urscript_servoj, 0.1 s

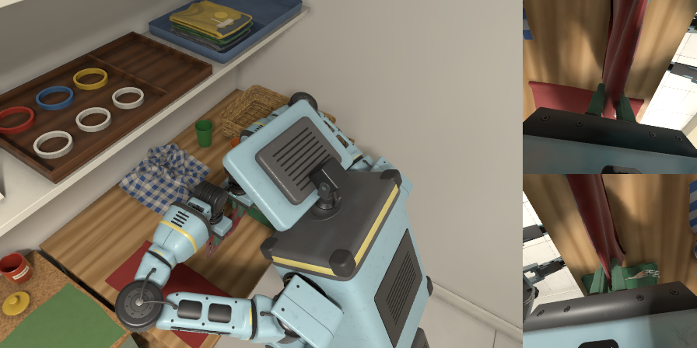R joints 146 13 -95 108 110 -84 3, 402 12 923, 0 1 -100, 100 -1 0, 8. L joints 136 40 -85 124 105 -95 -5, 403 140 921, -1 0 -100, -100 0 1, 20. Torso joints 298. Base. Camera 11 573 1867, 33 -58 -74, -83 -56 7
servoj([2.5407, 0.2256, -1.6519, 1.8796, 1.9282, -1.4626, 0.0604]) # right
rq_move(236) # right
servoj([2.3755, 0.6926, -1.4842, 2.1602, 1.8389, -1.6651, -0.0798]) # left
rq_move(208) # left
set_torso([0.298])
set_base([0.000, 0.000, 0.0000])

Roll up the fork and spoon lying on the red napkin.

servoj([2.5384, 0.2230, -1.6465, 1.9336, 1.9391, -1.4504, 0.1148]) # right
rq_move(237) # right
servoj([2.3844, 0.7089, -1.4950, 2.2264, 1.8635, -1.6393, -0.0331]) # left
rq_move(214) # left
set_torso([0.301])
